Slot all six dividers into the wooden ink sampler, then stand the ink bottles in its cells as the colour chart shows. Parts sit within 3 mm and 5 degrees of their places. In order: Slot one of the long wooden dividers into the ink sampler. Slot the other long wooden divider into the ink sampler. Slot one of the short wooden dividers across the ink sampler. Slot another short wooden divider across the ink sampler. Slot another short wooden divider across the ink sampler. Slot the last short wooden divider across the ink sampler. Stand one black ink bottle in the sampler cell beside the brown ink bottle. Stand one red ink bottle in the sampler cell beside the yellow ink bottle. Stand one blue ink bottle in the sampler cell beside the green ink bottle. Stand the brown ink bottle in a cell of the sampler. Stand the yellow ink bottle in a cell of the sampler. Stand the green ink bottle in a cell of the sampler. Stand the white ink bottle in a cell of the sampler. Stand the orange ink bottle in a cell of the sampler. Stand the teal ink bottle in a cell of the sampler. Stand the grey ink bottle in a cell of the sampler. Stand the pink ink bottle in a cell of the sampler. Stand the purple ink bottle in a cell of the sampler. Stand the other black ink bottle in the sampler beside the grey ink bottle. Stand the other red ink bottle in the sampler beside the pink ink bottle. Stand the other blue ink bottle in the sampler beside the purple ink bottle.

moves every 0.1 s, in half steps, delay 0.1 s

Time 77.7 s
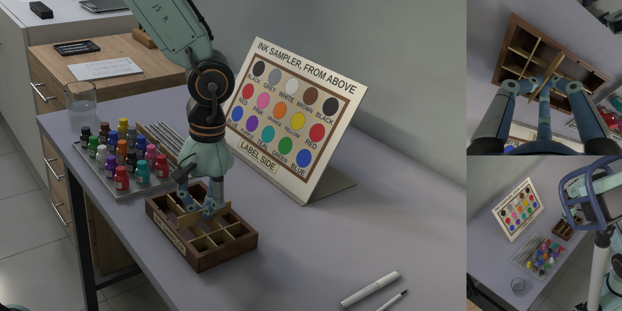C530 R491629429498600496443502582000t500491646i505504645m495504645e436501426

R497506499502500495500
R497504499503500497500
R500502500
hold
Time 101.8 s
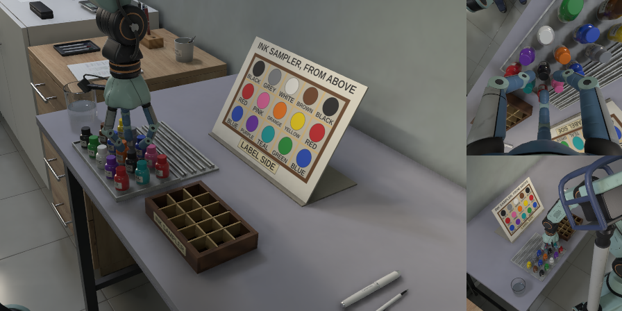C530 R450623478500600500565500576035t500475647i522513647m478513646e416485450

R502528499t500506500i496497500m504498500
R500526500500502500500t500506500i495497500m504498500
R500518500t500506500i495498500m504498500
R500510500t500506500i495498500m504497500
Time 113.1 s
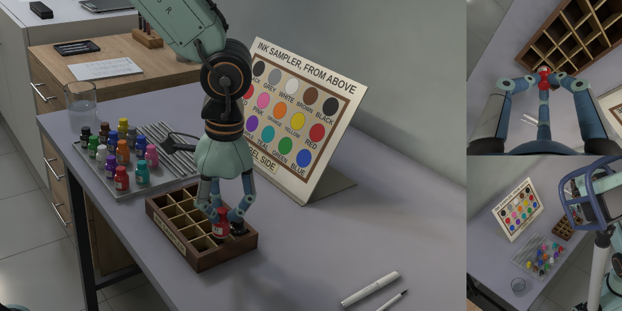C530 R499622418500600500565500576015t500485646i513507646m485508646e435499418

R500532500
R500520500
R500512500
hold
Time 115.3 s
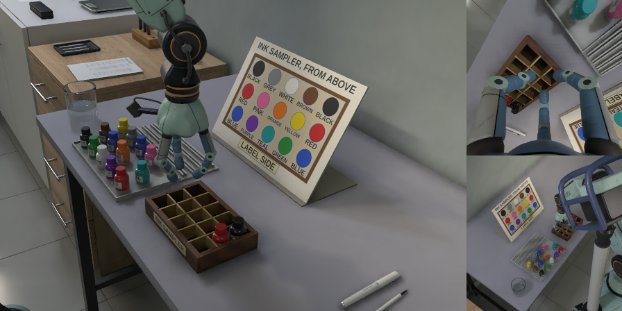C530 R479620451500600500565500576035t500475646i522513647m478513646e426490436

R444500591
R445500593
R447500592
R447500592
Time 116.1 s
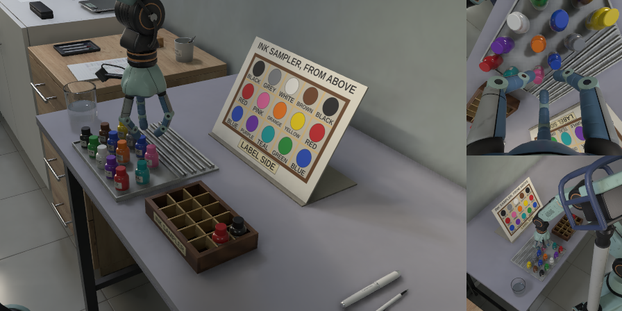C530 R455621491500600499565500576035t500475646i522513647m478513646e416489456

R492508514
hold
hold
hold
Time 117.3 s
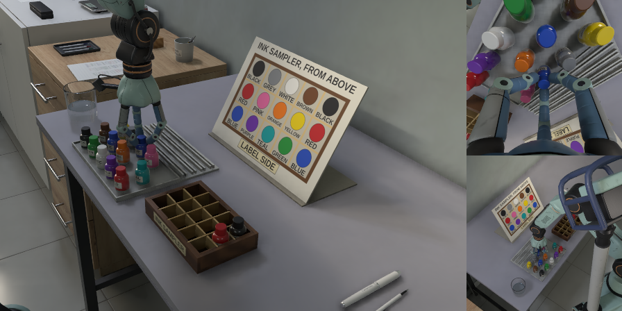C530 R452629495500600500565500576020t500482646i514508646m484509646e419494461

Rt500499500i500501500m500499500
Rt500504498i494497497m506496497
R500498500t500509495i488493492m512493493
R500490500t500511495i487492492m514492492
R500478500t500508497i490494495m510494495
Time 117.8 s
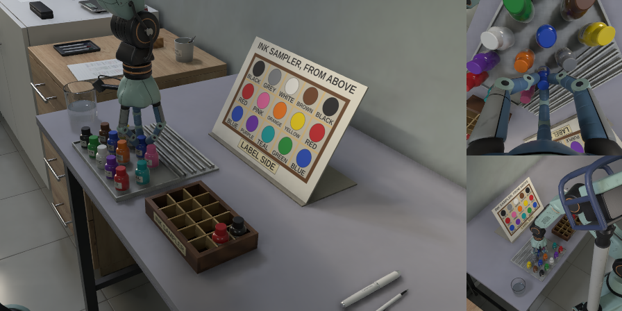C530 R452629495500600500565500576016t500483646i512507646m485508646e419494461

R500458500t500508497m510494495
R502440495
R511436477i490494494m511494494
R522442456t500509496i489494494
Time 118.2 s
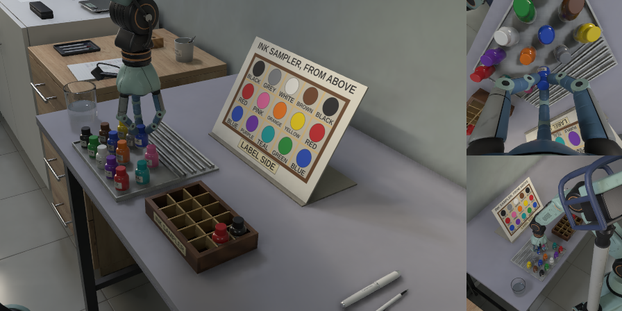C530 R453620494500600500565500576015t500484646i512507646m486508646e415488458

R534464432m512493494
R542486412
R545498404m512493493
R545500404t500510495i488493493m513492493
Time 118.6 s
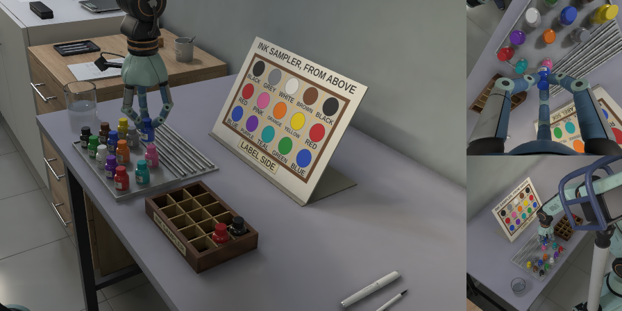C530 R459612480500600500565500576015t500484646i512507646m486508646e414483448

R545500404t500511495i487492492m514492492
R545500404i486492492m515491492
R544500405
R545500404
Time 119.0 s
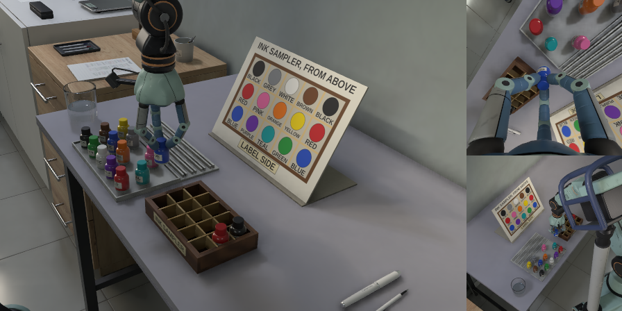C530 R470612459500600501565500576015t500484646i512507646m486508646e418483438

R545500404
R545500404
R545500404
R544500405
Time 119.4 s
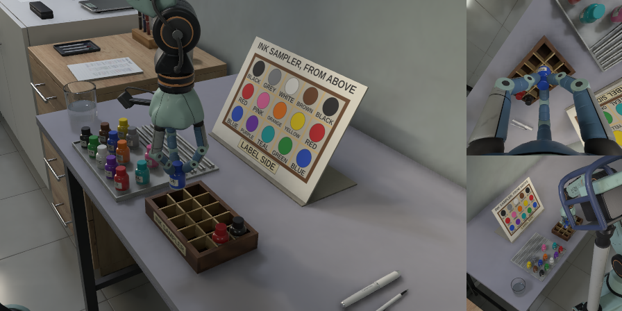C530 R480612438500600501565500576015t500484646i512507646m486508646e423485428

R544500407
R540502417
R531506435
R520510461
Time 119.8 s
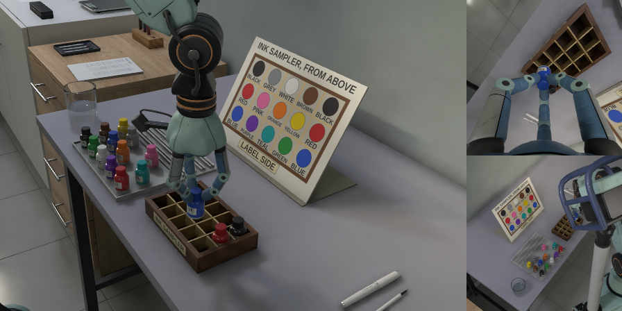C530 R489612418500600501565500576015t500484646i512506646m486508646e427489418

R508508482
R502504495
R500502500
hold
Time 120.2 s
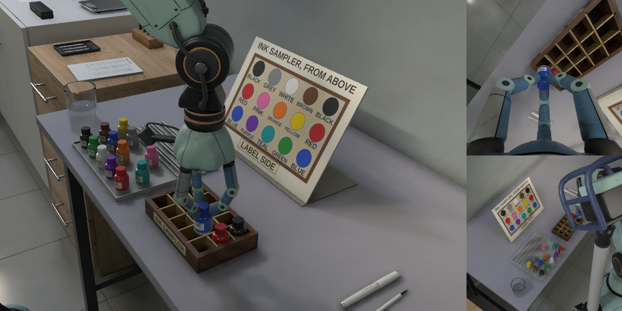C530 R492614412500600500565500576015t500484646i512506646m486508646e429492416

R500500500
hold
hold
R499518503498498501500
R499536503498496501500
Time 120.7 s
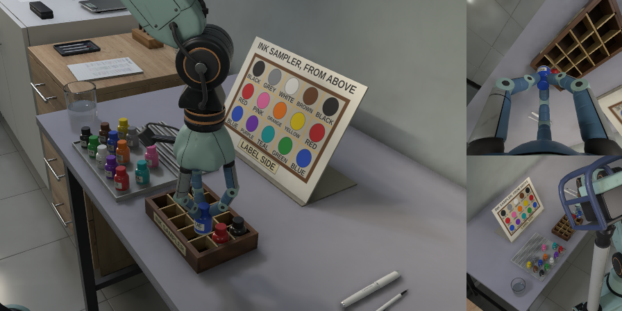C530 R492615412500600500565500576015t500484646i512506646m486508646e429492416

R501546502
R500548500
R500542500
R500534500499500498500
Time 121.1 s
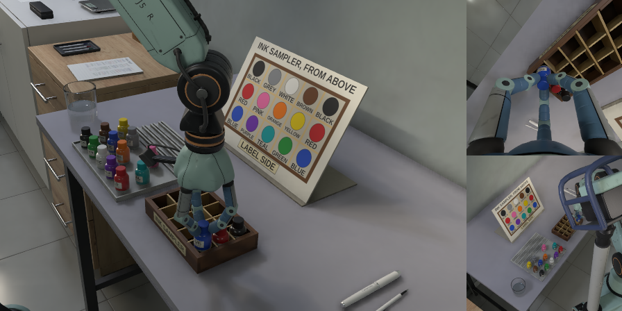C530 R492625413499600499563501577015t500484646i512506646m486508646e433497416

R498522501
R498510501
R500504500
hold
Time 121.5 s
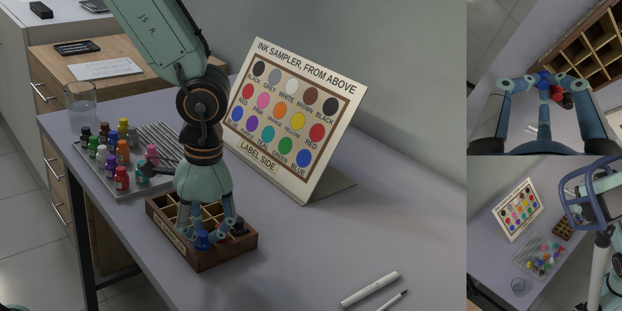C530 R492629413500600499563501577015t500484646i512506646m486508646e435500416

hold
Rt500509496i490494495m511493494
R500502500t500503498i496498498m504497498
R500500500t500499500i501501500m499500500
R500496500t500497500i503502500m497502500
R500482500t500495500i504502500m496502500
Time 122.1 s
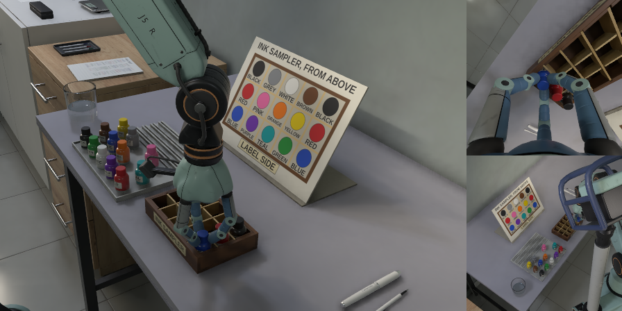C530 R492629413500600499563501577017t500483646i513507646m485509646e436500416

R499466503t500492500i509505500m493504500
R487462518t500494500i507504500m495503500
R474468539
R460480564i502502501
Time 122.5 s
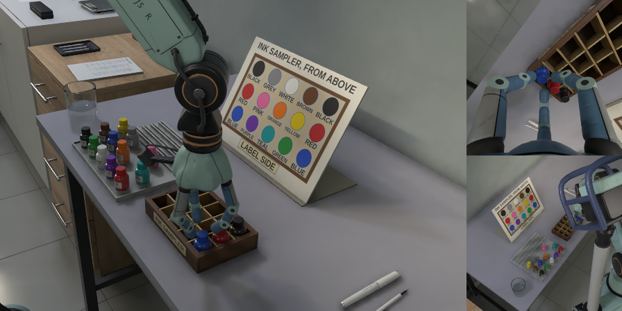C530 R491623414500600499563500577032t500475646i520511646m479512646e433496417

R448492583t500500501i501501501
R444498589
R442500590
R442500590501502502500
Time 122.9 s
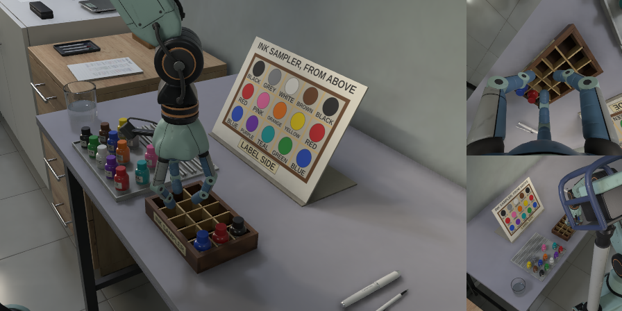C530 R480620431501600499563501577035t500474647i522513647m478513646e427489426

R442500592
R442500592
R442500592503500501500
R442500590
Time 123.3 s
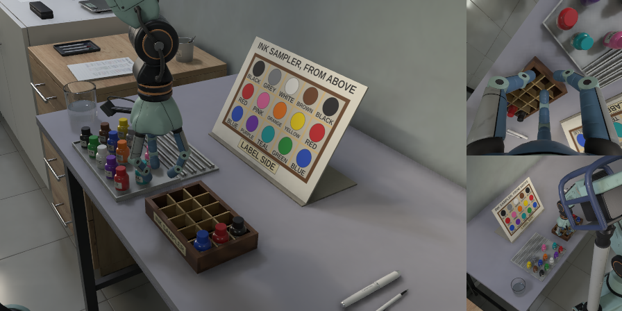C530 R467620451500600498564501577035t500475647i522513647m478513646e422485436

R442500590
R444500589
R444500589
R440500591503502501500
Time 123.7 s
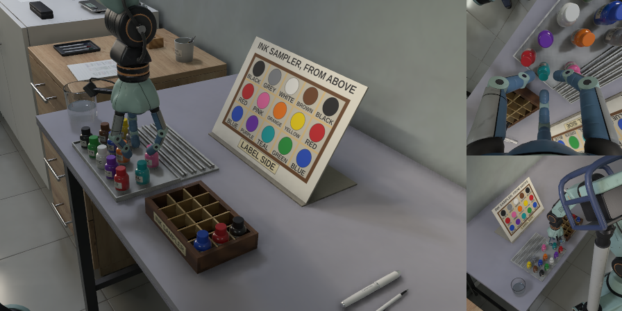C530 R454620471500600499564501577035t500475647i522513647m478513646e416484446

R440500591
R440500593
R444502589
R445502587
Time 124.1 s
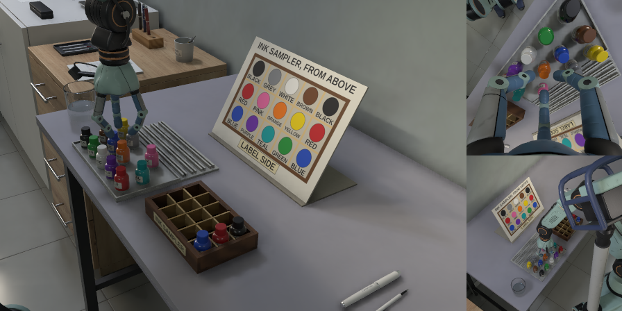C530 R441620491500600499565501576035t500475647i522513647m478513646e410484457

R448504579
R463510556
R478514534
R492508514
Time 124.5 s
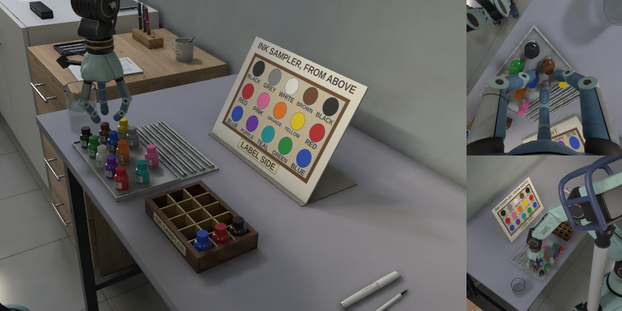C530 R430621507500600499565501576035t500475647i522513647m478513646e406486467

R499502503
hold
hold
hold
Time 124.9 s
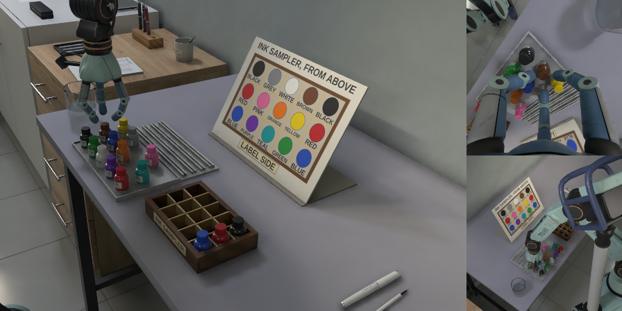C530 R429622509500600500565500576035t500475647i522513647m478513646e406487468

R500512500t500506500i495497500m503498501
R499524498
R499528498t500506500i495497500m504498500
R499526498t500506500i495497500m505497500
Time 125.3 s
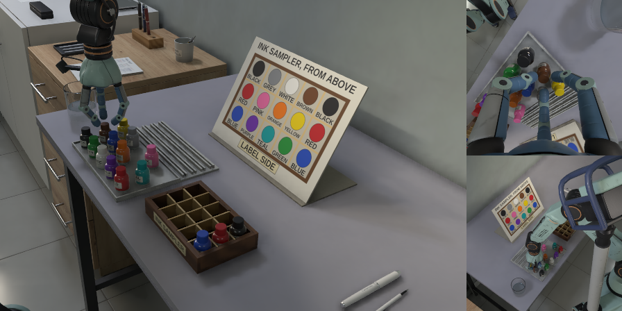C530 R429626509499600500565501576027t500480647i518511647m480511647e407489469

R500518500t500506500i495497500m505497500
R500510500t500506500i495497500m505497500
Rt500502500i497498500m503498500
Rt500505497i493496496m507496496
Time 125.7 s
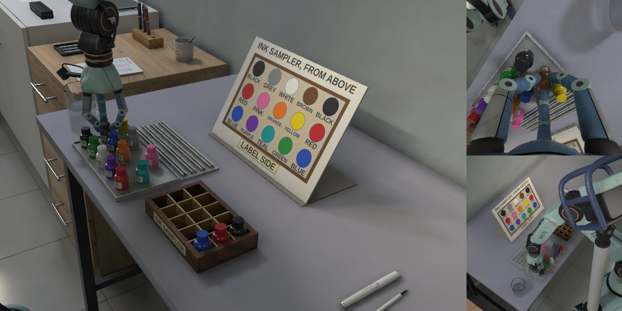C530 R429629509500600500565500576017t500485648i514508648m484509648e408491471

Rt500510494i487493492m513493492
R500500500t500514492i483490489m517490489
R500490500t500513493
R500476500t500512494i484491490m516491491
R501454497
